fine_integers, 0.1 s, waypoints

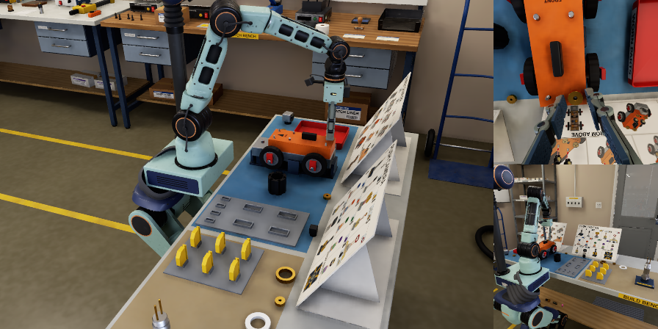R 454 174 147, 0 -1 -100, -20 98 -1, 35. Base. Camera 718 -1201 848, -33 79 -51, 93 37 -3
45438,17364,14655,3152,-31218,98,3466,0,0,0

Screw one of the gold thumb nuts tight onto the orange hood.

45377,17395,14168,2996,-31199,22,3468,-20,9,0
